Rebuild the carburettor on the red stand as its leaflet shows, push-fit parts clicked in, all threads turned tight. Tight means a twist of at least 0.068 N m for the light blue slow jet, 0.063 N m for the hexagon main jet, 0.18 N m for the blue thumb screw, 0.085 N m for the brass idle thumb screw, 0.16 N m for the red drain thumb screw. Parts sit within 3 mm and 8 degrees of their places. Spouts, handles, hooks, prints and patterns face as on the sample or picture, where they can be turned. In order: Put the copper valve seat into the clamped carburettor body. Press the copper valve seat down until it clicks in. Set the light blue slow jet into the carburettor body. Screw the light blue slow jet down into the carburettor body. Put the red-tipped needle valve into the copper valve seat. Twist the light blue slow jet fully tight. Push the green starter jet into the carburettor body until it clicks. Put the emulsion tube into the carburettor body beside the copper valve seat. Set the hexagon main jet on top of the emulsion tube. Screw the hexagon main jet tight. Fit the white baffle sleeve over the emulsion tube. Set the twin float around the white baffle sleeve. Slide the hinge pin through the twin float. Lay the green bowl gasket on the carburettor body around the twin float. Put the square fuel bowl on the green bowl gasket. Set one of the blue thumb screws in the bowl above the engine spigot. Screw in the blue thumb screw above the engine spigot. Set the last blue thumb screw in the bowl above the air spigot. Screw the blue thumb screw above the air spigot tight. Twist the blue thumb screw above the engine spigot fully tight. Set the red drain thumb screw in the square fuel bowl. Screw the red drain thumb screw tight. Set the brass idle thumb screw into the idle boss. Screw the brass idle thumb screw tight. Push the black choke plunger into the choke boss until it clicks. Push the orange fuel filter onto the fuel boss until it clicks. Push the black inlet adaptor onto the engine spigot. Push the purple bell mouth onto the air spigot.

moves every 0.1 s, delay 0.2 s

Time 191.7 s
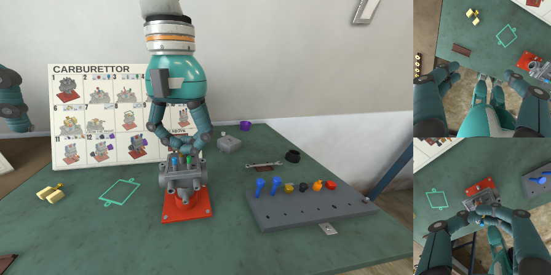C529 R487536302500600500593500464000t500492630i512498627m488510632e562473299 L430518283500600500588500548080t500549646i512452646m488452646e373454236 E491529

R503501496500556500500e503500500
R502501496500556500500e502499500
R501501496500544500500i500492494m500479486
R501501497500522500500
hold
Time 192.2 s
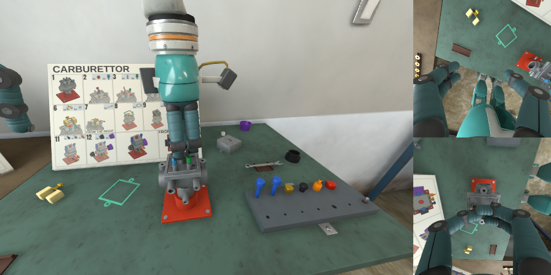C529 R489536301500600500517500402000t500492630i512498627m488510632e563473299 L430518283500600500588500548080t500549646i512452646m488452646e373454236 E491529

hold
Rt500515490i500494496m500483490
Rt500505497i500498499m500494497
Rt500499500i500501500m500501500
Rt500498500i500502500m500502500
Rt500496500i500504500m500504500
Rt500495500i500504500m500506500
Rt500494499i500512501m500505499
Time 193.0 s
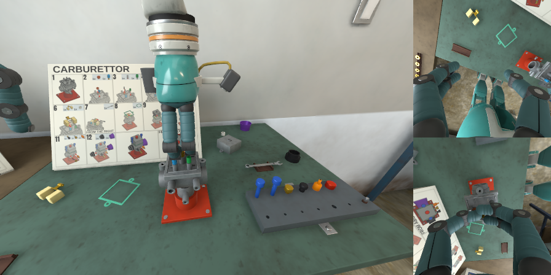C529 R489536301501600500506500400000t500491630i512500628m488510632e564474299 L430518283500600500588500548080t500549646i512452646m488452646e373454236 E491529

Ri500512502m500503499
Ri500510502m500501499
hold
R500500500500496500500
R500500501500477500500
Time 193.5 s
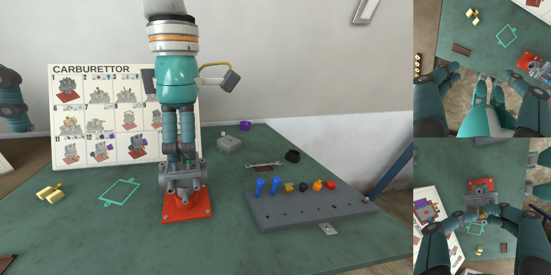C529 R489537300501600500507500400012t500484629i512512629m488515631e564474299 L430518283500600500588500548080t500549646i512452646m488452646e373454236 E491529

R499500502500456500500t500501500i500501501
R499500503500446500500
R498500503500445500500
R498500502500444499500
R498500502500443499500
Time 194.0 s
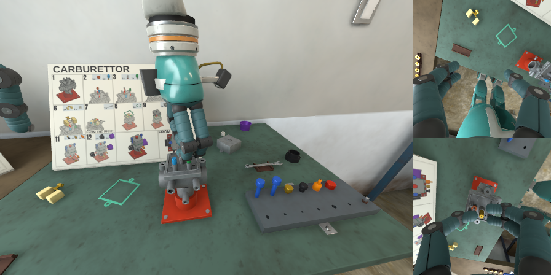C529 R488537301500600500558500418013t500484629i512514630m488515631e563473299 L430518283500600500588500548080t500549646i512452646m488452646e373454236 E491529

R498500501500443500500
R497500500499444500500
R497500500500443499500
R497500500500444500500
R498500499500444500500
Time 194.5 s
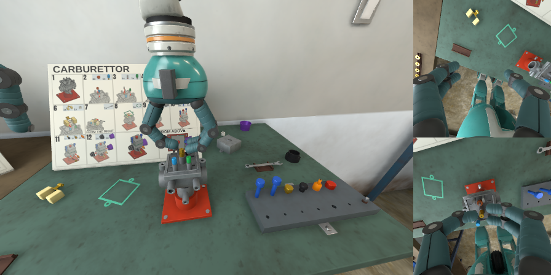C529 R487536302500600500599500510013t500485629i512514631m488515631e562472299 L430518283500600500588500548080t500549646i512452646m488452646e373454236 E491529

R498500498500445500500
R498500498500443500500
R498500498500443500500
R499500497500444500500
R500500497500444500500
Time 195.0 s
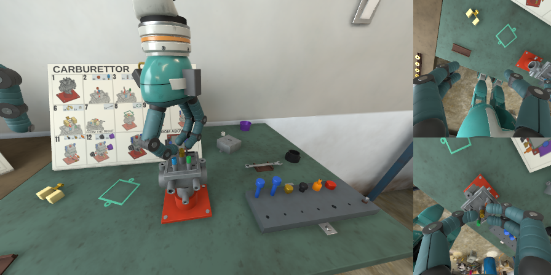C529 R486537301500600500541500591013t500485629i512514631m488515631e561472299 L430518283500600500588500548080t500549646i512452646m488452646e373454236 E491529

R501500497500443499500
R501500497500443499500
R501500498500444500500
R502500499500448500500
R502500499500468500500
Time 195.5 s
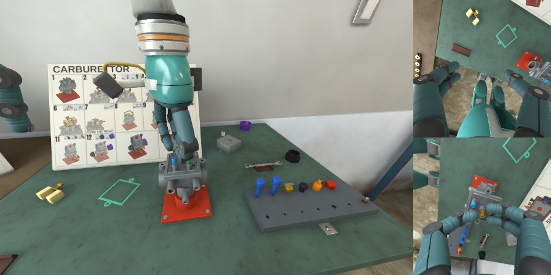C529 R486536300500600500441500581013t500485629i512514631m488515631e561471299 L430518283500600500588500548080t500549646i512452646m488452646e373454236 E491529

R501500499500488500500
hold
hold
Rt500504500i500496500m500496500
Rt500505500i500495500m500495500
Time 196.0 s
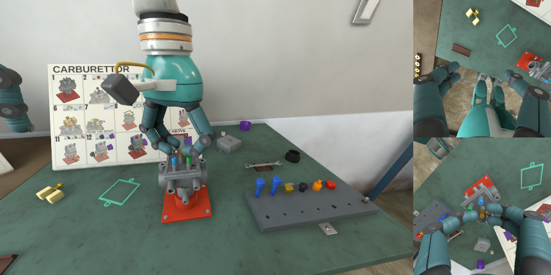C529 R486536299500600500410499543013t500485629i512514631m488515631e562471299 L430518283500600500588500548080t500549646i512452646m488452646e373454236 E491529

Ri500495500m500495500
Rt500504500i500495500m500495500
Rt500503500i500495500m500495500
Rt500503500i500495500m500495500
R500500500500504500500t500502498i500498498m500497498
R499501501500523500500t500509493i500494495m500492494
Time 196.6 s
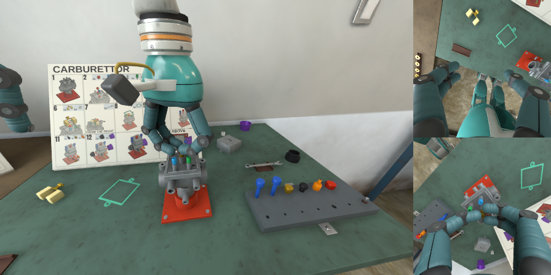C529 R486536299500600500410499543001t500490629i512508631m488509631e562471299 L430518283500600500588500548080t500549646i512452646m488452646e373454236 E491529

R498501502500544500500t500515488i500489492m500486490
R498500503500554500500t500517487i500489492m500484489
R499500503500556500500t500517487i500491495m500482489
R499500504500557501500t500518487i500492495
R500500504500556501500e500498500
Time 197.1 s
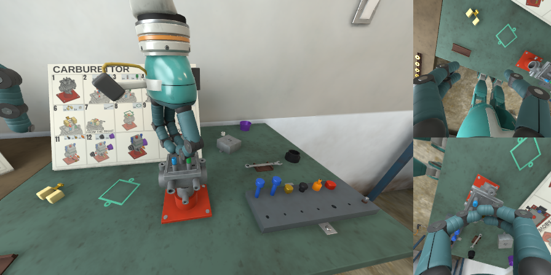C529 R486537300500600500445500583000t500491629i512500626m488509631e561471299 L430518283500600500588500548080t500549646i512452646m488452646e373454236 E491529

R501500504500556500500m500481488
R502500504500556500500t500518486i500492494m500480488
R503501504500556500500
R503501503500556500500
R504501502500557500500
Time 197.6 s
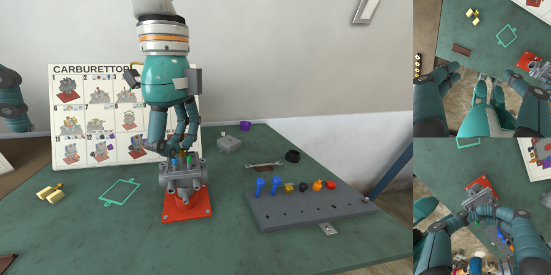C529 R486536301500600500545500589000t500492629i512499627m488510632e561471299 L430518283500600500588500548080t500549646i512452646m488452646e373454236 E491529

R504501502501557500500
R505501501500556500500
R505501500500556500500
R505501499500557500500
R504501498500557500500
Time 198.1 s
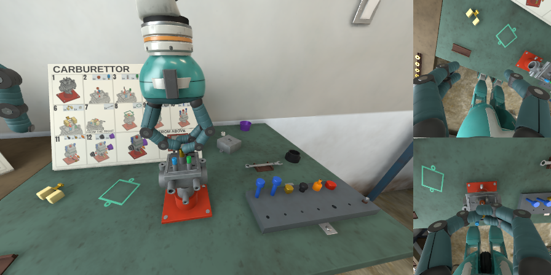C529 R487536302500600500600500495000t500492630i512499627m488510632e562472299 L430518283500600500588500548080t500549646i512452646m488452646e373454236 E491529

R504501497500556500500
R503501497500555500500
R502501496500556500500
R502501496500553500500
R501501497500533500500
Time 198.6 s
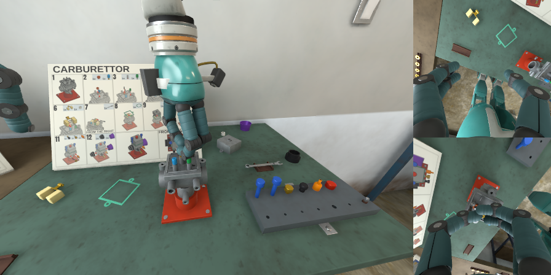C529 R488536302501600500555500416000t500492630i512499627m488510632e563473299 L430518283500600500588500548080t500549646i512452646m488452646e373454236 E491529

R501501498500512500500
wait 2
Rt500510494i500496497m500489494
Rt500499500i500499500m500499500
Rt500498500i500502500m500501500
Rt500497500i500503500m500503500
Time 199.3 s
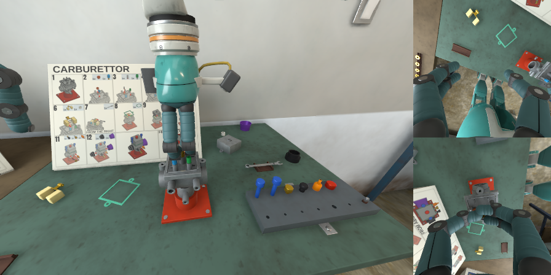C529 R489536301500600500507500400000t500492630i512499627m488510632e564474298 L430518283500600500588500548080t500549646i512452646m488452646e373454236 E491529

Rt500496500i500504500m500505500
Rt500494500i500511501m500507500
Ri500511502m500504499
Ri500510502m500501499
Rt500499500i500506502
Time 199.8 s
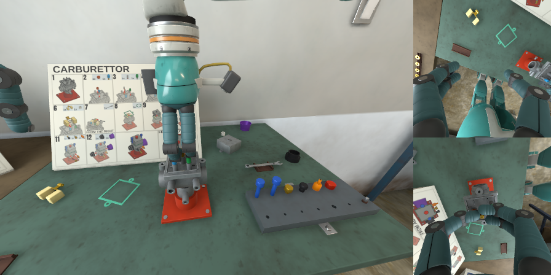C529 R489537301501600500507500400004t500487630i512504628m488513632e564474299 L430518283500600500588500548080t500549646i512452646m488452646e373454236 E491529

hold
R499500500500488500500i500502501
R499500501500465500500
R499500502500450500500
R499500503500445500500
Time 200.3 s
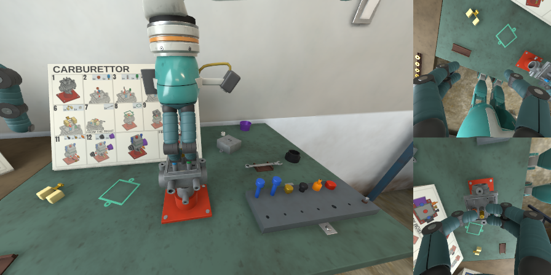C529 R489537301500600500514500401013t500484630i512514630m488515631e564474299 L430518283500600500588500548080t500549646i512452646m488452646e373454236 E491529

R499500503500444500500
R498500502500444500500
R497499501500444499500
R497500501500444499500
R497500500500443500500
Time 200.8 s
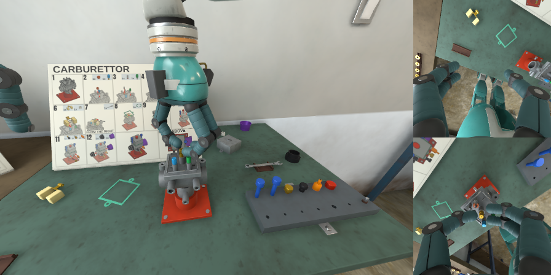C529 R488537302500600500591500458013t500484630i512514630m488515631e563473299 L430518283500600500588500548080t500549646i512452646m488452646e373454236 E491529

R497500500500444500500
R498500499500443500500
R498500499500444500500
R498500498500444500500
R498500498500444499500
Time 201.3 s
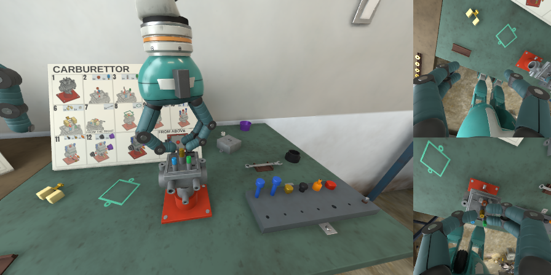C529 R486537302500600500581500558013t500484630i512514630m488515631e561472299 L430518283500600500588500548080t500549646i512452646m488452646e373454236 E491529

R499500497500444499500
R499500497500444500500
R500500497500444500500
R501500498500444500500
R502500498500443500500
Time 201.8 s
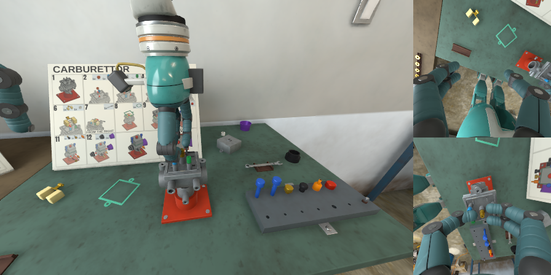C529 R486537300500600501480499598013t500484630i512514630m488515631e561471299 L430518283500600500588500548080t500549646i512452646m488452646e373454236 E491529

R502500498500444499500
R501500498500456499500
R500500499500479500500
hold
hold
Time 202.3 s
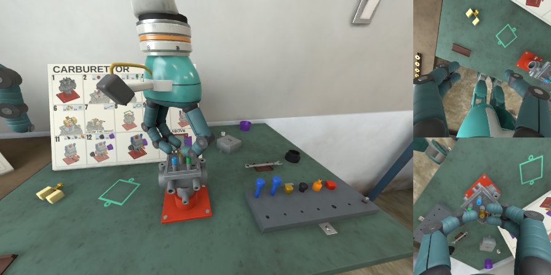C529 R486537299500600501412500547013t500484630i512514630m488515631e561471299 L430518283500600500588500548080t500549646i512452646m488452646e373454236 E491529

hold
Rt500506500i500495500m500495500
hold
Ri500495500m500495500
Rt500504500i500495500m500495500
Rt500504500i500495500m500495500
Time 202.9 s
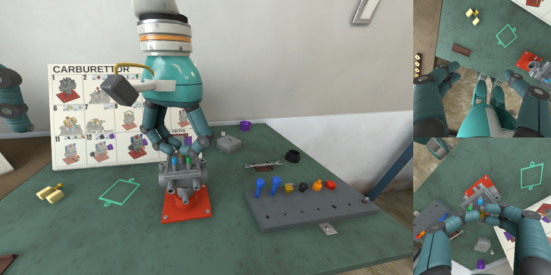C529 R486537299500600500410499543005t500489630i512511630m488511631e562471299 L430518283500600500588500548080t500549646i512452646m488452646e373454236 E491529

Rt500499500i500495500m500495500
R500500500500510500500t500505495i500496497m500495496
R499501501499529500500t500512490i500492494m500489492
R499501502499543500500t500518486i500489491m500485489
R499500502500547500500t500517487
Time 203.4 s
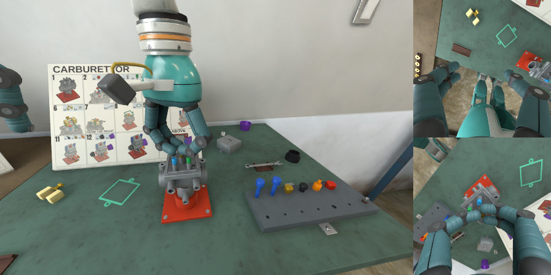C529 R486537299500600500415500553000t500490630i512504629m488509631e562471299 L430518283500600500588500548080t500549646i512452646m488452646e373454236 E491529

R499500503501543500500t500518487i500492496m500482489e498497500
R499500503500533500500i500492496m500481488
R500500502500526500500
R500500502500523500500i500492495m500480488
R500500503500523500500
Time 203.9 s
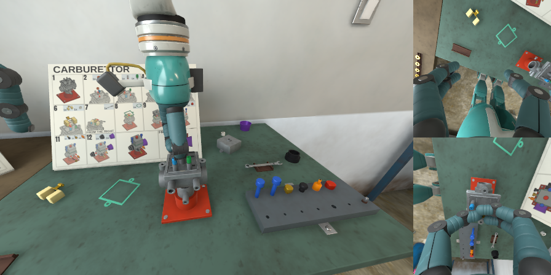C529 R486537300500600500473500596000t500492629i512499627m488510631e561471299 L430518283500600500588500548080t500549646i512452646m488452646e373454236 E491529

R500500500500498500500
Rt500519486m500479487
hold
hold
hold
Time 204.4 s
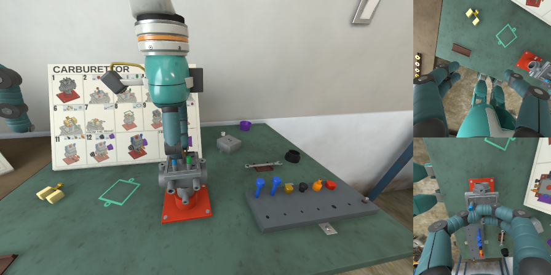C529 R486536300500600500484500599000t500492630i512498627m488510632e560471299 L430518283500600500588500548080t500549646i512452646m488452646e373454236 E491529

R500502502500507500500
R500502503500514500500i500492493m500478485
R500502503500516501500
R500502503500515501500
R500502502500510500500
hold
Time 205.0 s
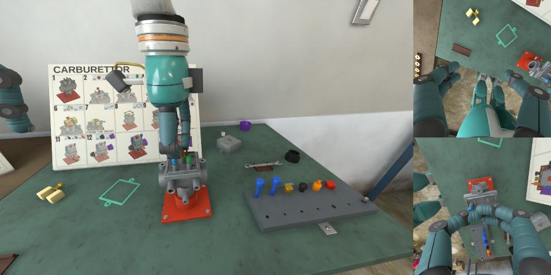C529 R486536300500600500500500600000t500492630i512499628m488510632e561471299 L430518283500600500588500548080t500549646i512452646m488452646e373454236 E491529

hold
R500500500
hold
hold
hold
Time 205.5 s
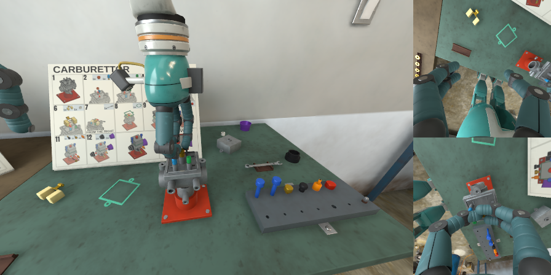C529 R486536300500600500508500600000t500492630i512499628m488510632e560471299 L430518283500600500588500548080t500549646i512452646m488452646e373454236 E491529

Rt500516488i500493494m500481487
Rt500507496i500497498m500491496
Rt500499500i500501500m500501500
Rt500498500i500502500m500502500
Rt500496500i500503500m500504500
Rt500495500i500504500m500505500
Rt500492499i500513501m500508499
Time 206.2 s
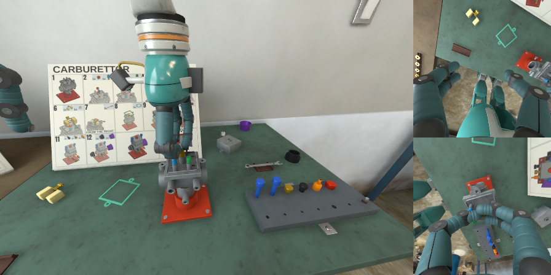C529 R486536300500600500508500600000t500491630i512500628m488510632e561471299 L430518283500600500588500548080t500549646i512452646m488452646e373454236 E491529

Ri500513502m500504499
Ri500511502m500502499
Rt500499500i500506502
Ri500503501m500499499
R500499501
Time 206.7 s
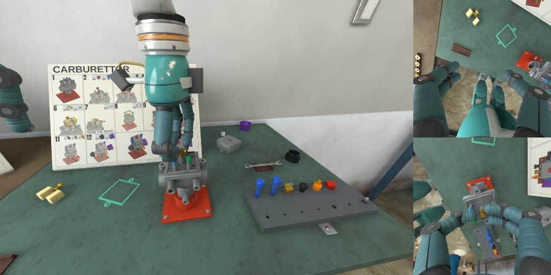C529 R486536300500600500508500600015t500483629i512513629m488517631e561471299 L430518283500600500588500548080t500549646i512452646m488452646e373454236 E491529

R500498502i500501500
R500494501
R500490500
R500492500
hold
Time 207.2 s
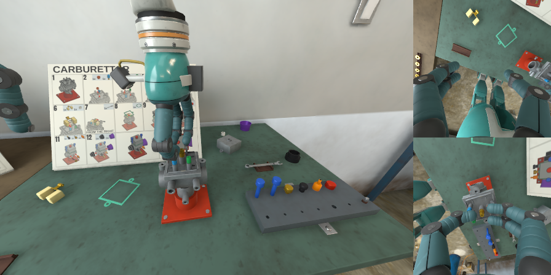C529 R486535301500600500508500600016t500483630i512515630m488516631e561470299 L430518283500600500588500548080t500549646i512452646m488452646e373454236 E491529

hold
R520495500500515500500
R540490500500531500500
R550488501500537501500
R549489500499537501500
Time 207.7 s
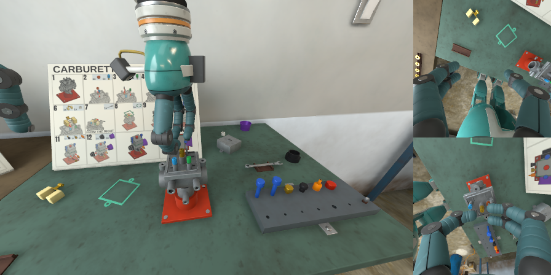C529 R491532301500600501524499597016t500483630i512516630m488516631e569468298 L430518283500600500588500548080t500549646i512452646m488452646e373454236 E491529

R548489500499537500500
R547489500499536499500
R547488500500536500500
R547488500500537500500
R548489501499537500500
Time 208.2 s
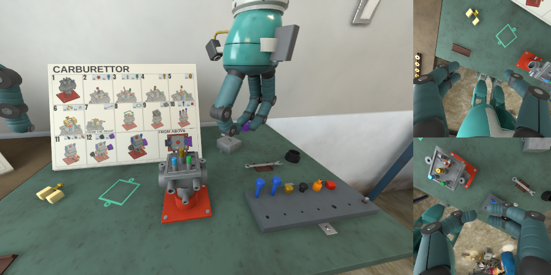C529 R515526301500600500576500565016t500483630i512516630m488516631e590464293 L430518283500600500588500548080t500549646i512452646m488452646e373454236 E491529

R547488501499536500500e539485472
R542490500500532499500e532485473
R535491500500527499500
R527494500499520500500
R519497500499514500500
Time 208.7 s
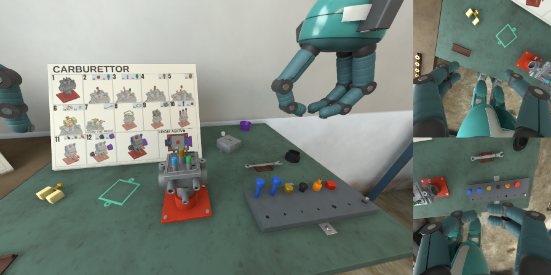C529 R540520302499600501600500504016t500483630i512516630m488516631e612457279 L430518283500600500588500548080t500549646i512452646m488452646e373454236 E491529

R509498501500508499500
hold
R500499500500500500500
hold
R500500500
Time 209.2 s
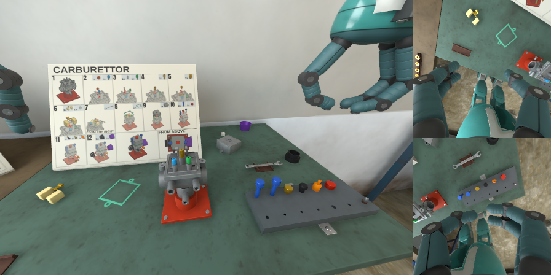C529 R549518302500600500598500481016t500483630i512516630m488516631e618455273 L430518283500600500588500548080t500549646i512452646m488452646e373455236 E491529

B500500501
B500500508
B500500522
B501501539
B501501552
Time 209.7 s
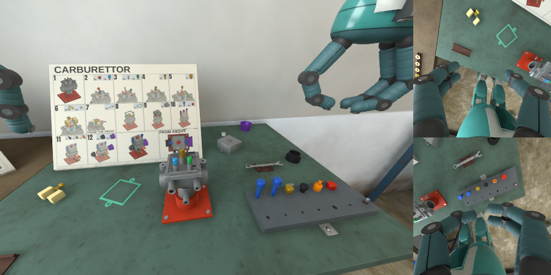C529 R548518302500600500598500482016t500483630i512516630m488516631e618455274 L430518282500600500587500549080t500549646i512452646m488452646e373455235 E491529

B501501562
R500500500 B501501568
B501501570
B501501568
B501501562
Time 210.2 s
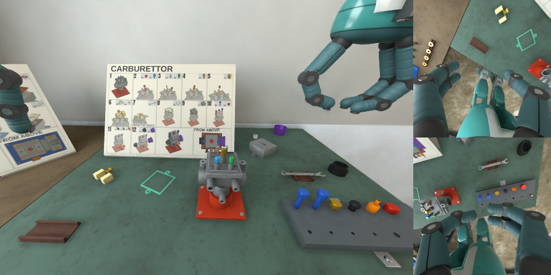C528 R548520302500600500599500484016t500483630i512516630m488516631e618457275 L430520278500600500586500551080t500549646i512452646m488452646e374456229 E491529

B501501551
B501501538
B500500524
hold
hold
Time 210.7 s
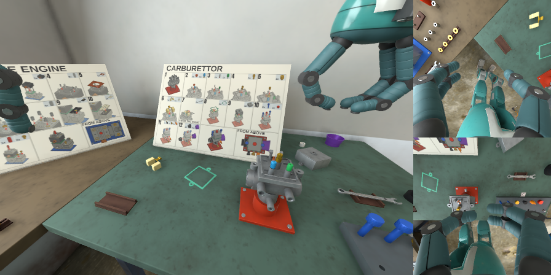C529 R547519303500600500598500483016t500483630i512516630m488516631e617457276 L429519282500600500587500550080t500549646i512452646m488452646e373456233 E491529

hold
hold
hold
hold
hold
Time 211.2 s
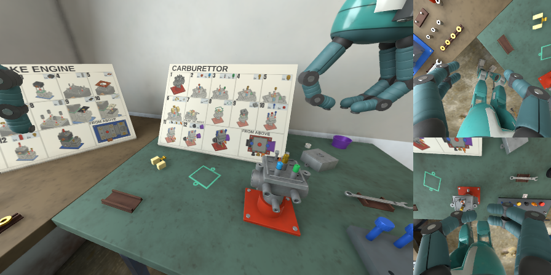C529 R550519302500600500598500481016t500483630i512516630m488516631e619457273 L431519284500600500588500548080t500549646i512452646m488452646e373456237 E491529

R512512516500501500500t500496500i500504500m500504500
R525523533
R531528540500502500500m500503500
R530527539
R529527538501501500500
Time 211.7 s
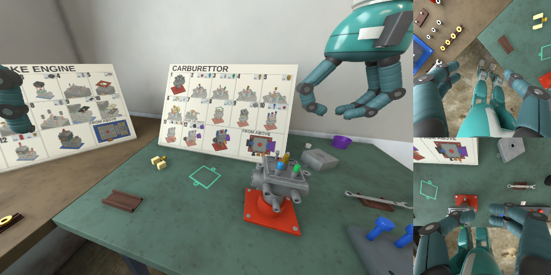C529 R556524311500600500598500480022t500480630i512519630m488519631e620457272 L431517283500600500588500548080t500549646i512452646m488452646e374454236 E491529

R529527538501502500500
R529527539
R529527539500502499500
R529527539
R529527539501502500500
